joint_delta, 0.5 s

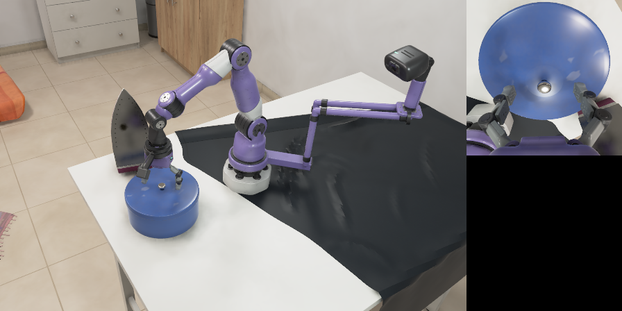R joints 44 10 113 0 57 -44, 205 -199 964, 0 0 -100, 0 -100 0, 82. Camera 988 140 1716, -78 -15 -61, -22 98 4

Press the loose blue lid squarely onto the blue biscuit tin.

R500444416501640499500
